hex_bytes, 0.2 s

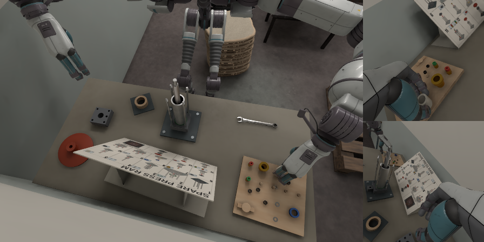R -373 483 448, 0 100 0, 43 0 -90, 28, tips 22 34 154, 34 82 155, 9 83 154. L 336 749 153, -2 100 -3, 64 4 77, 20, tips 21 -38 153, 34 -79 154, 9 -78 154. Base. Camera 789, -5 90 44, 100 6 0

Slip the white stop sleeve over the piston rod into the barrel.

800800800800800800C358008008008008008008008008008127FA781800800800F4F800800800800800800800800800800800800
